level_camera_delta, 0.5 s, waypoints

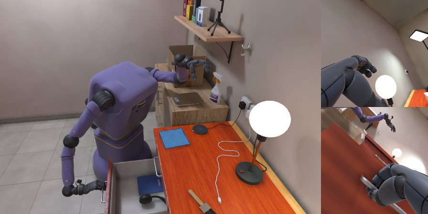R -352 1104 773, 73 67 12, 67 -74 10, 0, tips 17 37 104, 26 44 106, 7 44 106. L 209 402 930, 27 54 -80, -59 75 30, 70, tips 17 3 106, 26 -83 107, 7 -83 107. Camera 1224, 0 54 84, 100 -1 0

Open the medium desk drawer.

R477498496500500500500t502520490i500482488m500488493 L499500500t500500500i500500500m500499500
